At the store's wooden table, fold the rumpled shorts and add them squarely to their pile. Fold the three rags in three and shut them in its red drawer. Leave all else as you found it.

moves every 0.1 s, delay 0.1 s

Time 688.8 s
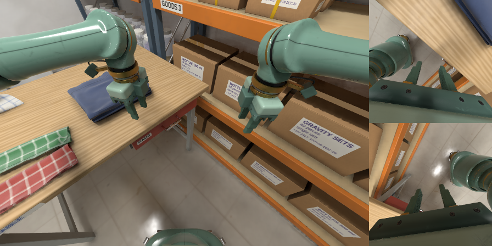C552 R545582313500600500502500400044e613532286 L464582326500600500532500595044e399533294 E500552

R485513508511493503497
R482516509513492504500
R482515509513491505500
R482515508513491505500
R482515508514491504500
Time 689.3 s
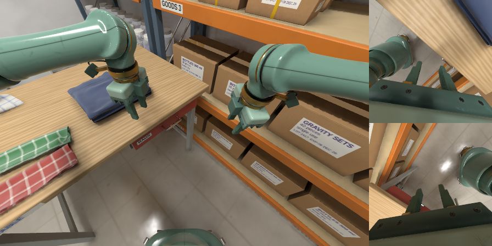C552 R538589317493598516513517402041e611539287 L464582326500600500532500595044e399533294 E500552

R481515509514491504500
R481514509513491505497
R481514508513491505497
R482514508514491505500
R482514508514491505500
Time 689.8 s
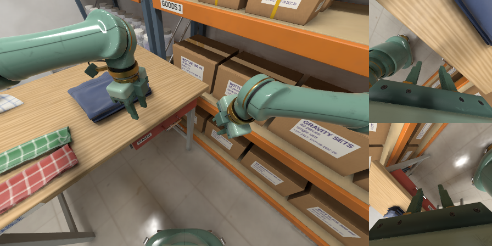C552 R527598322480590539528544415038e609555286 L464582326500600500532500595044e399533294 E500552

R481514508514491505500
R478517511514492506500
R477520514513492507500
R477522516513492508500
R476522516514492508500
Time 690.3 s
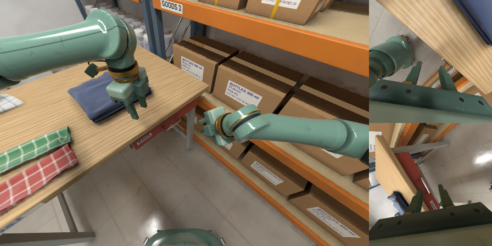C552 R515608329463575555534566433038e606569282 L464582326500600500532500595044e399533294 E500552

R476521515514492508500
R476521515514492509500
R477521515514492509500
R477521515514492508500
R477521514514492508500
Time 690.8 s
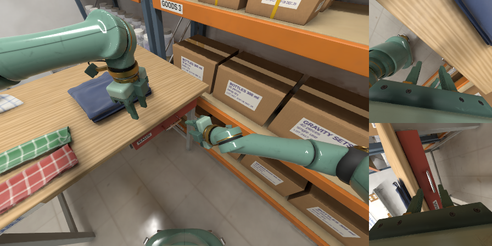C552 R502620338444552564531585457038e599582278 L464582326500600500532500595044e399533294 E500552

R479519512513492508500
R487512507508495505500
hold
R500500499501500500500
hold
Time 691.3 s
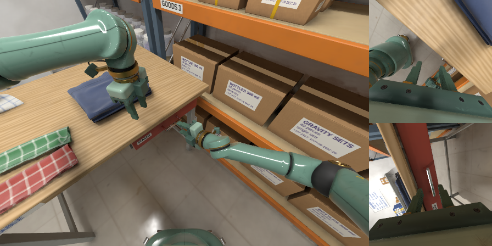C552 R495626342434538565526593473038e594589275 L464582325500600500532500595044e399533294 E500552

R499501501500500500497
R493504506
R488507511
R486508514
R485508514
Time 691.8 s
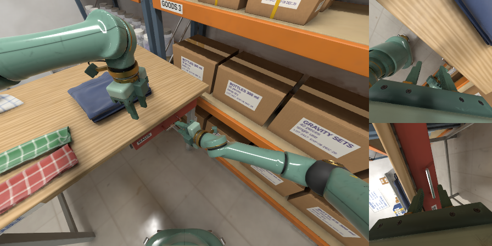C552 R492628345434537565526593474035e590590276 L464582326500600500532500595044e399533294 E500552

R485508514
R486507513
R492504508
R498501502
hold
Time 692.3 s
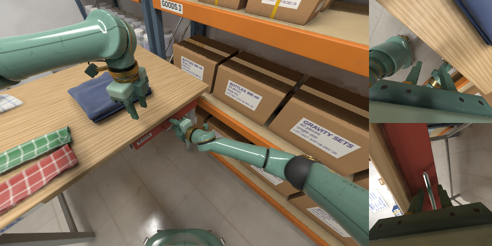C552 R485632352434537565526593474035e580591279 L464582325500600500532500595044e399533294 E500552

R500500499500500500493
hold
R500499500500500500495
hold
hold
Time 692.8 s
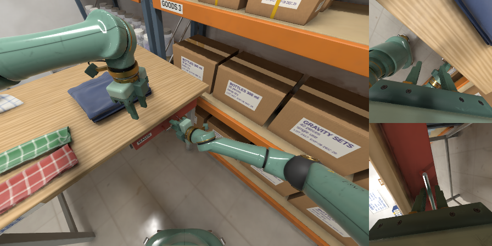C552 R485632352434537565526593473023e580591279 L464582326500600500532500595044e399533294 E500552

R500500499500500500493
hold
R500499499500500500496
hold
hold
